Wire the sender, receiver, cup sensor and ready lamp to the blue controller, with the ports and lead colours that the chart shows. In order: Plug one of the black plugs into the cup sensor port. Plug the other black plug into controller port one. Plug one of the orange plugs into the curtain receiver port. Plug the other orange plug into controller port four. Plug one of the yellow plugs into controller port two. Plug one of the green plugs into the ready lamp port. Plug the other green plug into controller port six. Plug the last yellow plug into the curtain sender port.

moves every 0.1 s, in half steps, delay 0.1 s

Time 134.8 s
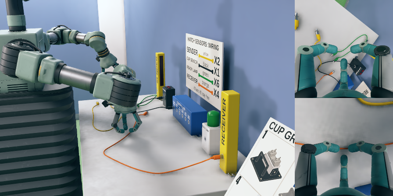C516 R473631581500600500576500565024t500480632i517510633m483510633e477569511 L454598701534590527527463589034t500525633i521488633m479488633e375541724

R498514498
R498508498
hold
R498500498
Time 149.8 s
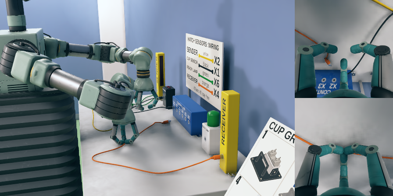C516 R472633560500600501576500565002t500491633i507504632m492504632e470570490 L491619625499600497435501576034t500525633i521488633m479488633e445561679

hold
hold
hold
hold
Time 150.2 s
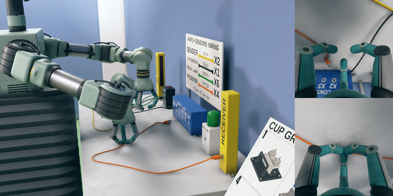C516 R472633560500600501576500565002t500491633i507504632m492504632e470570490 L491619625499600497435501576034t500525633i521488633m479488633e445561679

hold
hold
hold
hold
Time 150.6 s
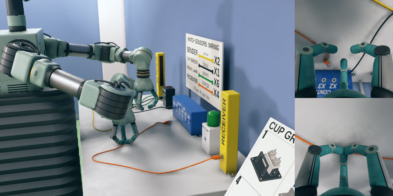C516 R472633560500600501576500565002t500491633i507504632m492504632e470570490 L491619625499600497435501576034t500525633i521488633m479488633e445561679

hold
hold
hold
hold
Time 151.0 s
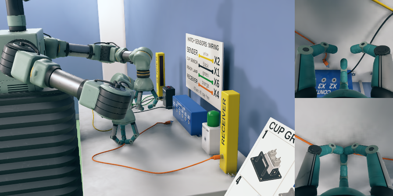C516 R472633560500600501576500565002t500491633i507504632m492504632e470570490 L491619625499600497435501576034t500525633i521488633m479488633e445561679

hold
hold
hold
hold
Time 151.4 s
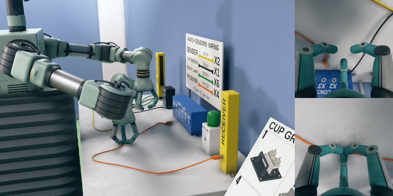C516 R472633560500600501576500565002t500491633i507504632m492504632e470570490 L491619625499600497435501576034t500525633i521488633m479488633e445561679

hold
hold
hold
hold
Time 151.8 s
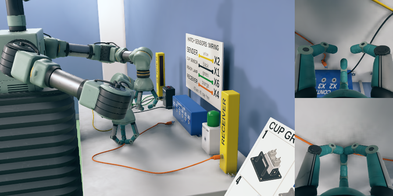C516 R472633560500600501576500565002t500491633i507504632m492504632e470570490 L491619625499600497435501576034t500525633i521488633m479488633e445561679

hold
hold
hold
hold
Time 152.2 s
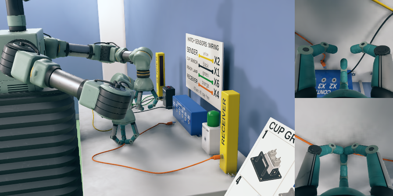C516 R472633560500600501576500565002t500491633i507504632m492504632e470570490 L491619625499600497435501576034t500525633i521488633m479488633e445561679

hold
hold
hold
hold
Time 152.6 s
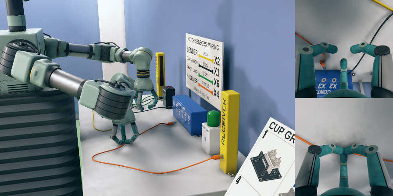C516 R472633560500600501576500565002t500491633i507504632m492504632e470570490 L491619625499600497435501576034t500525633i521488633m479488633e445561679

hold
hold
hold
hold
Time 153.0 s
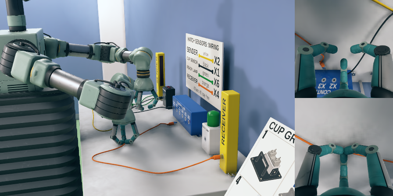C516 R472633560500600501576500565002t500491633i507504632m492504632e470570490 L491619625499600497435501576034t500525633i521488633m479488633e445561679

hold
hold
hold
hold
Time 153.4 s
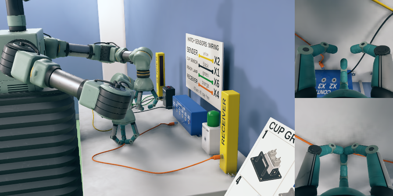C516 R472633560500600501576500565002t500491633i507504632m492504632e470570490 L491619625499600497435501576034t500525633i521488633m479488633e445561679

hold
hold
hold
hold
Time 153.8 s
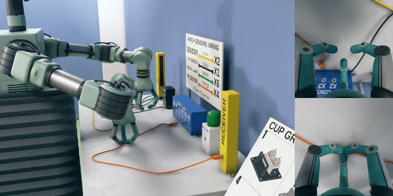C516 R472633560500600501576500565002t500491633i507504632m492504632e470570490 L491619625499600497435501576034t500525633i521488633m479488633e445561679

hold
hold
hold
hold
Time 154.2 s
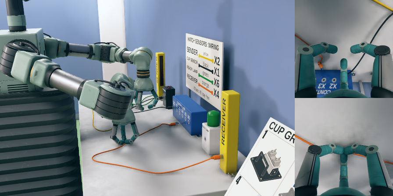C516 R472633560500600501576500565002t500491633i507504632m492504632e470570490 L491619625499600497435501576034t500525633i521488633m479488633e445561679

hold
hold
hold
hold
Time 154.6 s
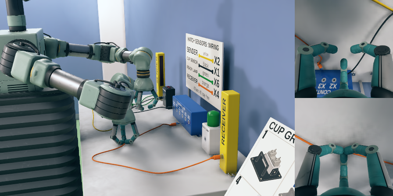C516 R472633560500600501576500565002t500491633i507504632m492504632e470570490 L491619625499600497435501576034t500525633i521488633m479488633e445561679

hold
hold
hold
hold
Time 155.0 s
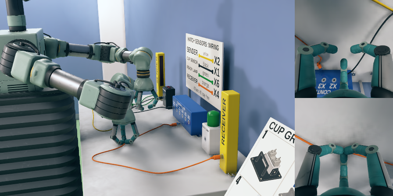C516 R472633560500600501576500565002t500491633i507504632m492504632e470570490 L491619625499600497435501576034t500525633i521488633m479488633e445561679

hold
hold
hold
hold
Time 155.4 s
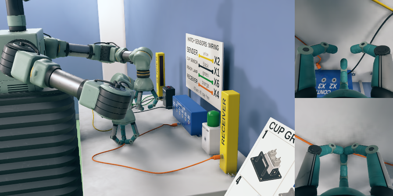C516 R472633560500600501576500565002t500491633i507504632m492504632e470570490 L491619625499600497435501576034t500525633i521488633m479488633e445561679

hold
hold
hold
hold
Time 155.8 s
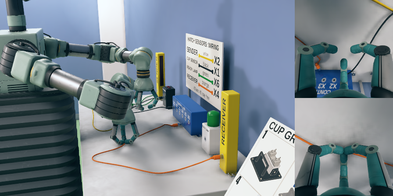C516 R472633560500600501576500565002t500491633i507504632m492504632e470570490 L491619625499600497435501576034t500525633i521488633m479488633e445561679

hold
hold
hold
hold
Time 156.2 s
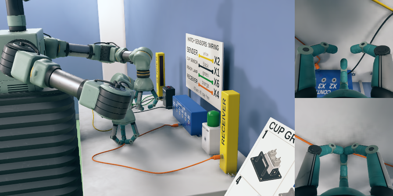C516 R472633560500600501576500565002t500491633i507504632m492504632e470570490 L491619625499600497435501576034t500525633i521488633m479488633e445561679

hold
hold
hold
hold
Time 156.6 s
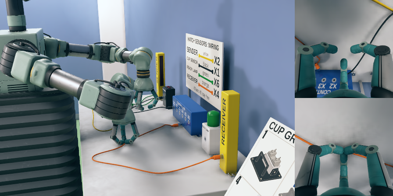C516 R472633560500600501576500565002t500491633i507504632m492504632e470570490 L491619625499600497435501576034t500525633i521488633m479488633e445561679

hold
hold
hold
hold
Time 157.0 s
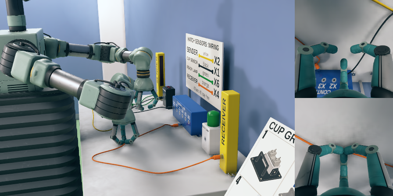C516 R472633560500600501576500565002t500491633i507504632m492504632e470570490 L491619625499600497435501576034t500525633i521488633m479488633e445561679

hold
hold
hold
hold
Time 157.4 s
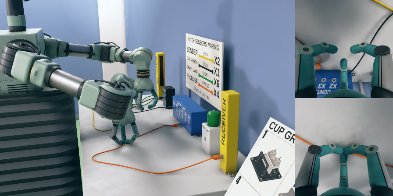C516 R472633560500600501576500565002t500491633i507504632m492504632e470570490 L491619625499600497435501576034t500525633i521488633m479488633e445561679

hold
R494500496 L500488498
R489500489 L501478492500502498500
R477500478e487510479 L508458472500508496500
R466500466 L513448451501520490500
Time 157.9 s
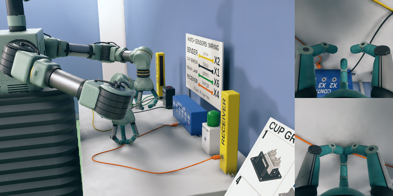C516 R472633559500600501576500565002t500491633i507504632m492504632e469570488 L491617624499600497436501577034t500525633i521488633m479488633e446559678

R457500457 L523448423499538480500
R453500453 L530462406502556472500
R453500453 L537482394504572474500
R457500457 L541498393505582482500
